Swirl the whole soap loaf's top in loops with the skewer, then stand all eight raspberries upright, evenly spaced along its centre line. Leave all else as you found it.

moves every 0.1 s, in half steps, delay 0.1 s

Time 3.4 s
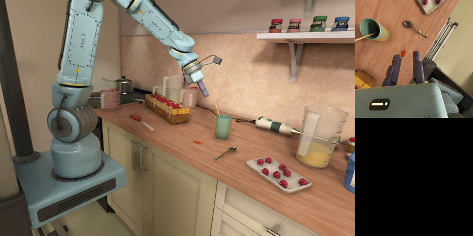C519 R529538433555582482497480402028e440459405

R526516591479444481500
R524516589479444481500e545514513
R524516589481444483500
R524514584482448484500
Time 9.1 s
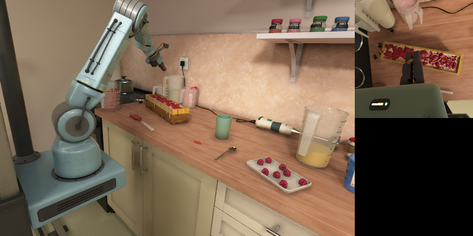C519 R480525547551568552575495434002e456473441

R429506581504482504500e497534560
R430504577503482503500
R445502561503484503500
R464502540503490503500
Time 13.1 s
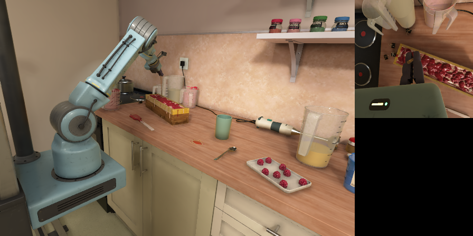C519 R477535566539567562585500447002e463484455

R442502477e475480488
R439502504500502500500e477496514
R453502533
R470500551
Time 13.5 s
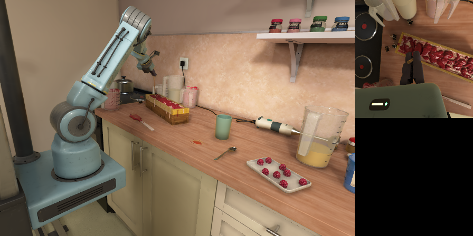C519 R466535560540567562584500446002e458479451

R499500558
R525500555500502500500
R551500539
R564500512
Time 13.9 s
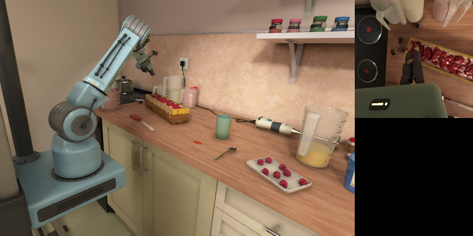C519 R465535572540568561584500445002e457486461

R568498481e539504478
R560500457
R539500436500502500500
R513500426
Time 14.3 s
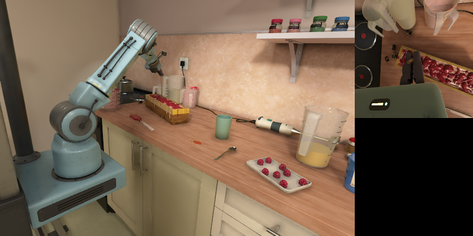C519 R479535569541568561584500445002e464487458

R485498430
R463500442499502501500
R446500470
R439502496e476490505
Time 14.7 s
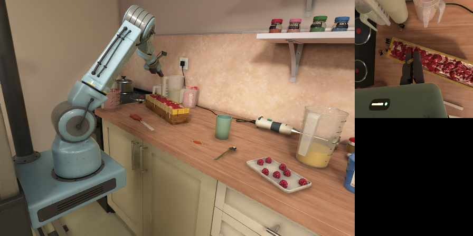C519 R477535554541568561583500444002e461478445

R447502525e484508529
R464500546500502500500e489522544
R491500557
R518500557
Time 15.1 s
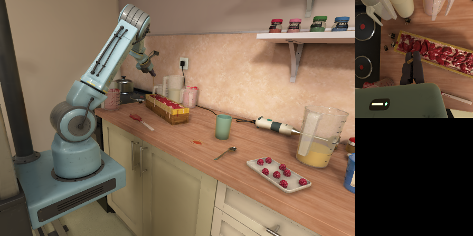C519 R466535559542568560582500443002e457478450

R546500542
R562500521500502500500
R569500492
R565500464
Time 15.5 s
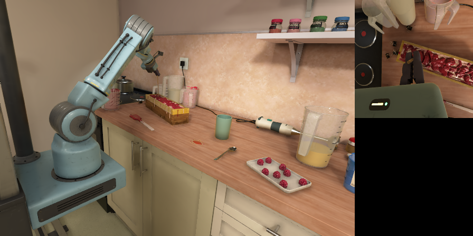C519 R474535567542568560582500442002e460485457

R545498441e526478445
R522498428500502500500
R492500431
R469500445
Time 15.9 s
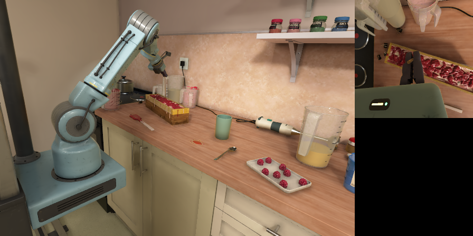C519 R484535556543568560581500442002e465481447

R474500469
R491502489
hold
hold
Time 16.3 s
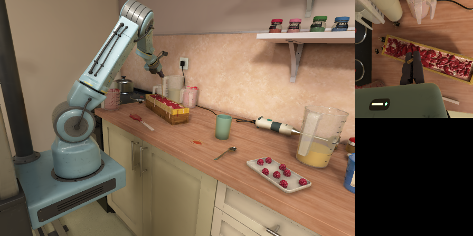C519 R480535548543568559581500441002e461475441

hold
hold
R500500503
hold
hold
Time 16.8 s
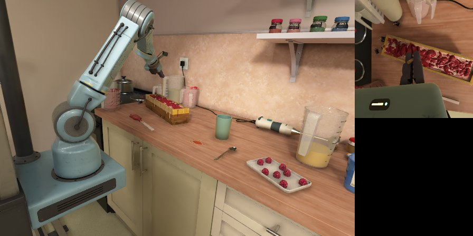C519 R480535549543568559581500441002e462475441

R500498500
hold
hold
R473500494
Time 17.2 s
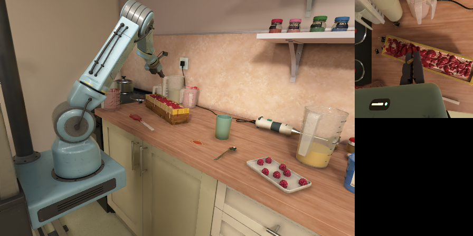C519 R480535549543568559581500441002e462476441

R449500494500502500500
R444498514
R461500540
R484502556499502501500e507530549
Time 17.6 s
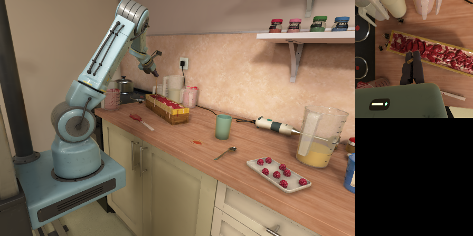C519 R470535551543568559581500441002e457474442

R510500558
R538500548
R558500528
R566500498
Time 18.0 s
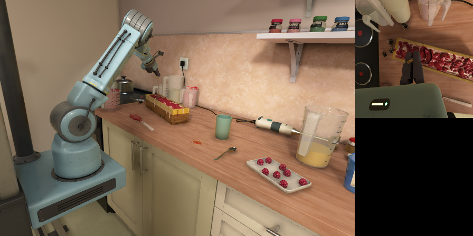C519 R474535562544569558580500440002e460481452

R567500471501502499500
R551498447e523484451
R531500431
R502500426499502501500
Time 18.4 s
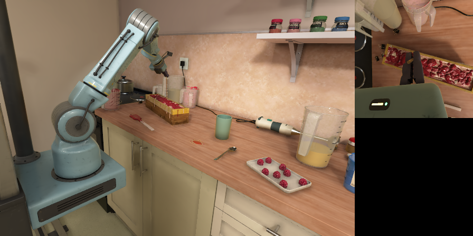C519 R487535554545568558579500439002e465481447

R474498433
R452500454
R441502479
R441502511500502500500
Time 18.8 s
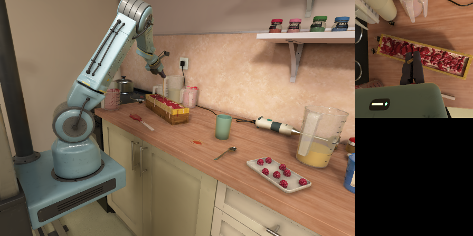C519 R481535542545569558579500439002e461473436

R452500535
R477500552500502500500
R503500559
R531500552e527536541
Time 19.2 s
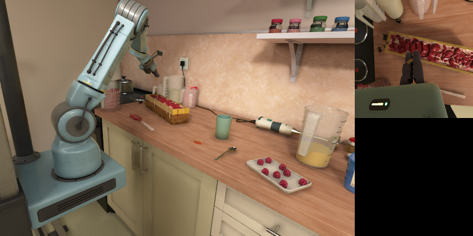C519 R473535550545569557578500438002e457474442

R553500534500500500500e534532525
R567500507500502500500e531518501
R568500481e527504479
R557498452e522488455
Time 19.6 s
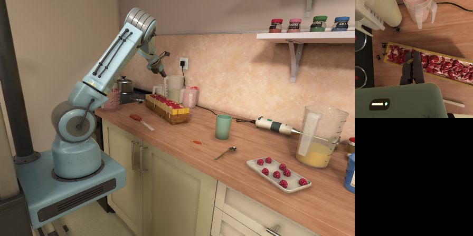C519 R484535555546569556577500437002e463480448

R539498433
R508498426500502500500
R482502430
R458502448
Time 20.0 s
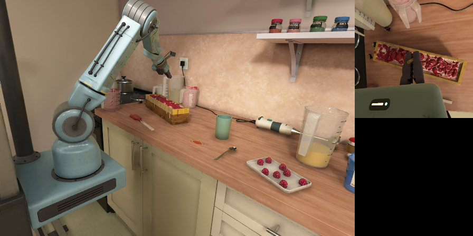C519 R490535541546569556577500436002e465475436

R443500470499502501500
R442500501
R448500528500502500500
R468502550
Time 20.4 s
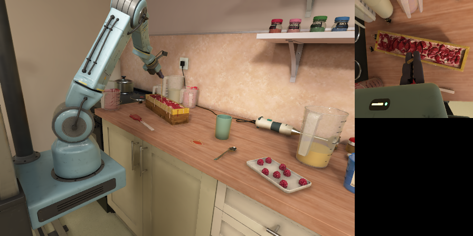C519 R478535537547569555576500435002e457470432

R493500558e519530550
R524500554500502500500
R549500542
R563500517
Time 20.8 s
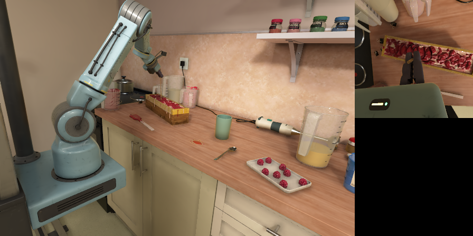C519 R479535548547569554575500434002e460475442

R570498488
R562498459500502500500
R544498437e512482446
R515500427
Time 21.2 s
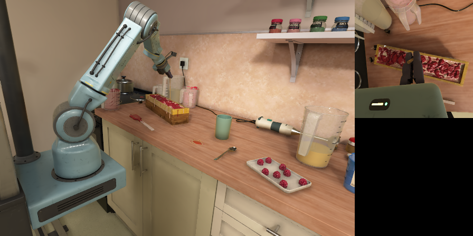C519 R493535544548569554575500434002e465477440

R491502427500502500500
R463500442
R447500463
R442500493499502501500
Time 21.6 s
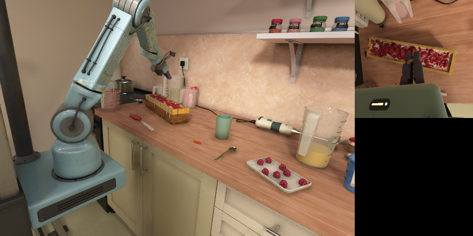C519 R489535530549569554574500433002e460470428

R444500522
R464502546500502500500
R486500557
R517500556e531530547
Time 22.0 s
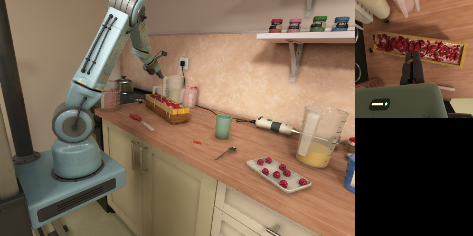C519 R479535536549569553573500432002e456469431

R540500545500502500500e537532536
R561500523
R569500498
R565500467
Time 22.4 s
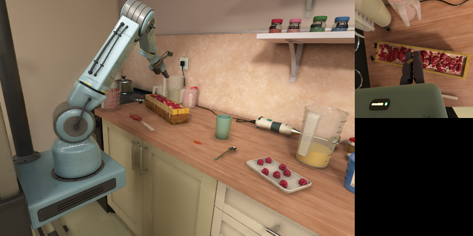C519 R489535543549569552573500431002e462475439

R551500444500502500500
R522498428
R498500425
R470500438500502500500e465470452
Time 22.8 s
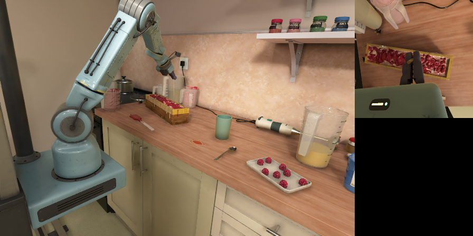C519 R498535530550569552572500431002e464472430

R453500457
R446500488
R448500512499502501500
R468502517
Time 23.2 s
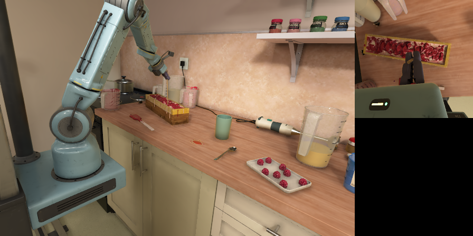C519 R487535524551569552571500430002e456467423

hold
hold
hold
R490500523
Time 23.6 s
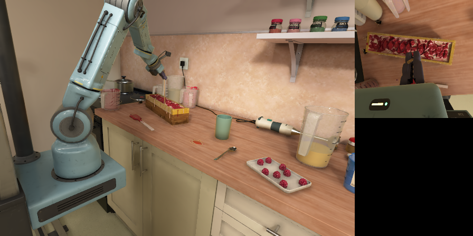C519 R485535525550570551571500429002e455467425

R484500547
R504502558499502499500
R531500550
R555500529
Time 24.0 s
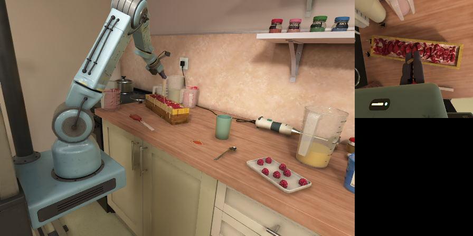C519 R485535535551570550570500429002e457470432

R568500505
R567498474503502500500e530506476
R556500451
R532500432500502500500
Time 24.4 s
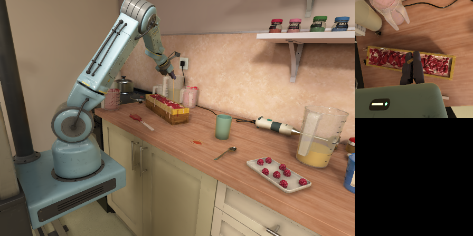C519 R499535533552569550569500428002e464473432

R506500425
R477500433
R455500448500502500500
R442500477
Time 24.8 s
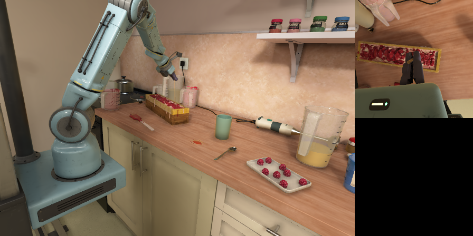C519 R498535518552569550569500428002e459468421

R442500504499502501500
R455502532499502501500
R470500551500502500500e520518540
R499500558500502500500
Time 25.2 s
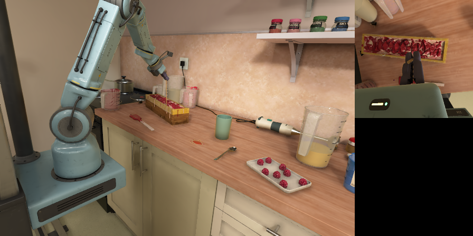C519 R487535521553570549568500427002e452465422

R527500554
R550500537
R564500515500502500500
R568500481
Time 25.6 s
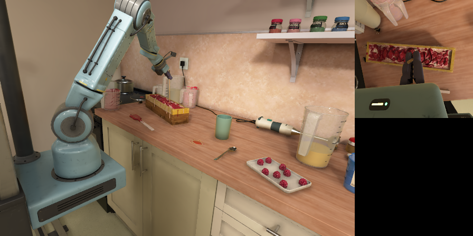C519 R494535531553570548567500426002e460471430

R560500455
R539498436e499484448
R515500427500502500500e480476444
R485500430e458470451
